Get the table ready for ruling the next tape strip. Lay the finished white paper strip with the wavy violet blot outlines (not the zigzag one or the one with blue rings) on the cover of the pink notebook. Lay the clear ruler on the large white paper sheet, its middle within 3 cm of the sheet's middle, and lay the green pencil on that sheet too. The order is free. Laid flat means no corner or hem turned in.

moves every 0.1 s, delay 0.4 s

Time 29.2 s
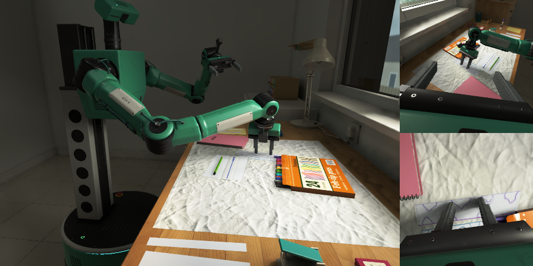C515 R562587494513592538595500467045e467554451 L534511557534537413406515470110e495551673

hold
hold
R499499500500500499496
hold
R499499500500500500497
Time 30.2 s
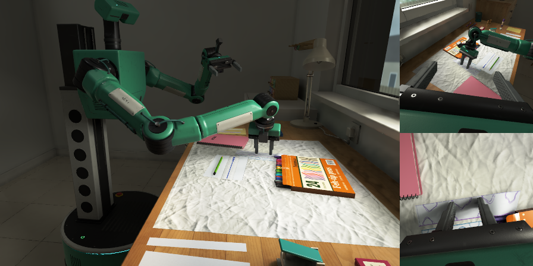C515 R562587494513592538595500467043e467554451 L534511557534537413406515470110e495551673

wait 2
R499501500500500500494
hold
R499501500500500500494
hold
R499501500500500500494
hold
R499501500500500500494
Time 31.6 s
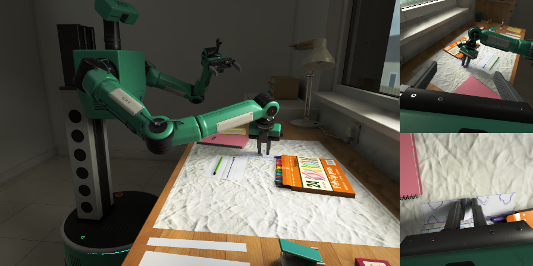C515 R562587494513591539595501468021e467554451 L534511557534537413406515470110e495551673

R499501501500500500497
hold
R499501500500500500497
hold
R498500501
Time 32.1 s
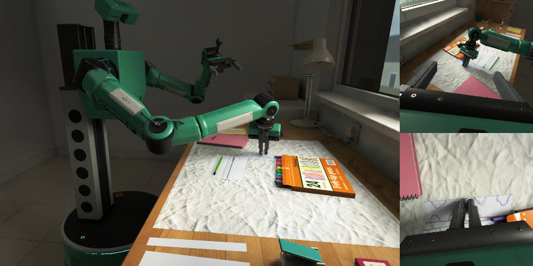C515 R562587494513592538594500467008e467554451 L534511557534537413406515470110e495551673

R495495503
R491488505
R487479508500500499504
R485473510
R487466509
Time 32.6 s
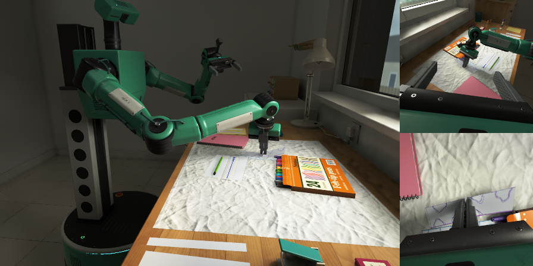C515 R562587494513592538594500467001e466554451 L534511557534537413406515470110e495551673

R492462507
R495467505e508490503
R497477504
R498488502
hold
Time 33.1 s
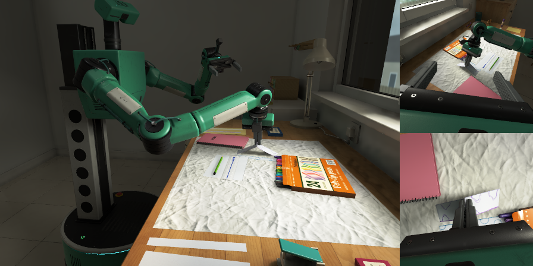C515 R556576498514592538594500467001e465552448 L533511557534537413406515470110e495551673

hold
hold
hold
R499499501
hold
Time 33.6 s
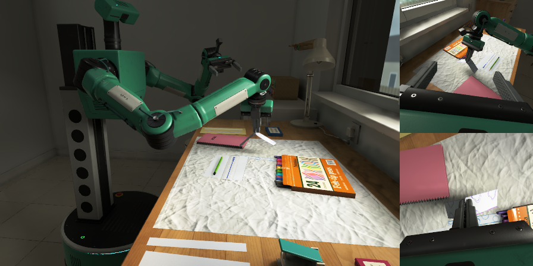C515 R555566499513591538594500467001e467549448 L534511557534537413406515470110e495551673

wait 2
R494499508
R487499517
R478499529
R472499537500501500500
R468499543
R467498545500501500500
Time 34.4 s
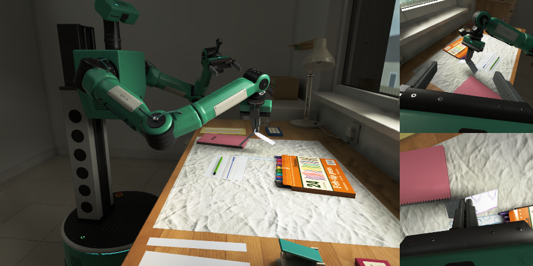C515 R554566502513591538594500467001e467549448 L534511557534537413406515470110e495551673

R466499546e502514513
R466500545500501500500
R472508538
R479517528
R488527515
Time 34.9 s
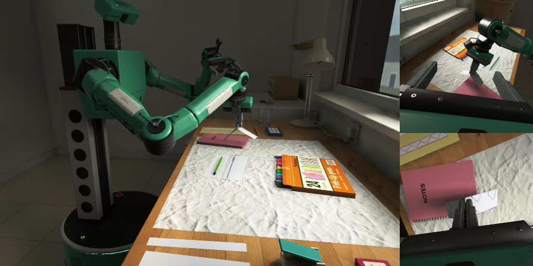C515 R539566522514592538594500466001e465554450 L534511557534537413406515470110e495551673

R495532505
R499530500
R500523499
R500515500
R499511500
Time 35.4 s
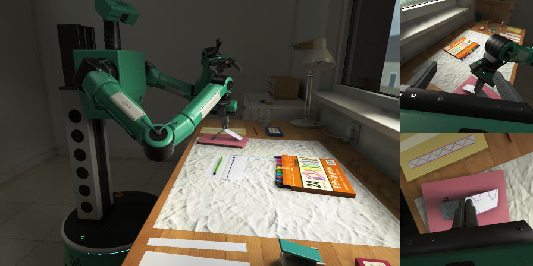C515 R528574537514592538594500465001e465562455 L534511557534537413406515470110e495551673

R499506499
R499504499
hold
hold
R499502499499500501514
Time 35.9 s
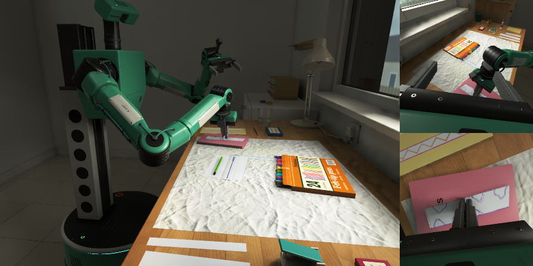C515 R528583537514591538594500465001e461566454 L533511557534537413406515470110e495551673

R499501499499500501530
hold
R499501500500500500500
hold
R499501500500500500515
hold
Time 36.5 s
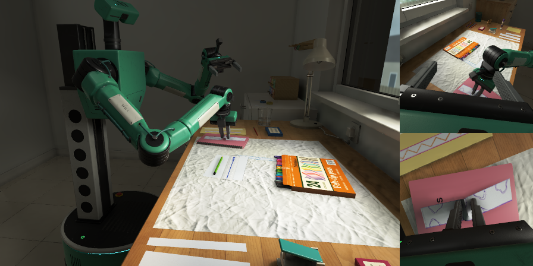C515 R528583537514592538594500465028e461566454 L534511557534537413406515470110e495551673

R498501500500500500516
hold
hold
hold
R499502500
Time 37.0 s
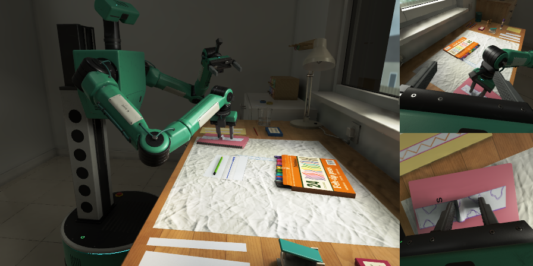C515 R528583537514591538594500465046e461566454 L534511557534537413406515470110e495551673

R499503500500500501500
hold
hold
hold
hold
R501503500500500500508
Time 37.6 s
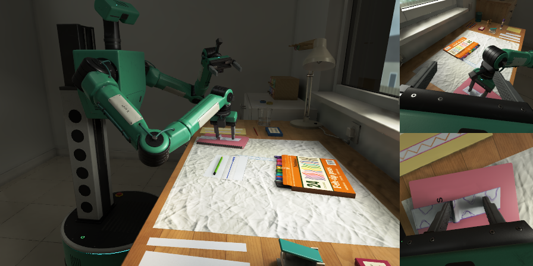C515 R528583537513591539594501465062e461566454 L533511557534537413406515470110e495551673

R503503499500500500516
R504502498
R504502498499500500509
R505503498
R505503498500500500509
R505502497
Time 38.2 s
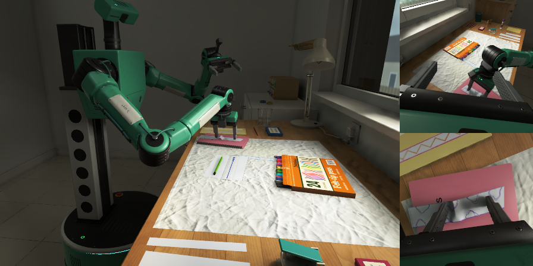C515 R529583537513591539594501465078e461566454 L533511557534537413406515470110e495551673

R504502497e501502504
R503503498
hold
R500502500
hold
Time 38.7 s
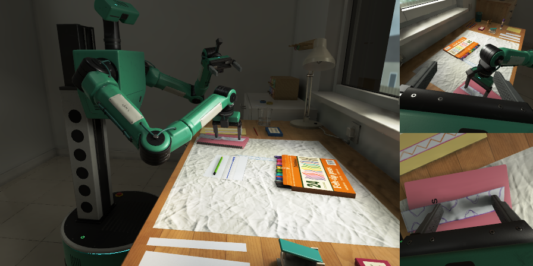C515 R531583536513591539594502465095e462565455 L533511557534537413406515470110e495551673

R500501500
R500495500
R500487500
R498474499
R495464497
R488461490
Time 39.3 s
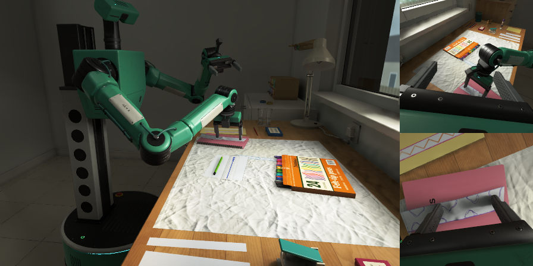C515 R532583535513591539594502465095e462566455 L533511557534537413406515470110e495551673

R481463483
R475465478e493482477
R473466477e491476472
R475468478e491478475
R477472481e491478478
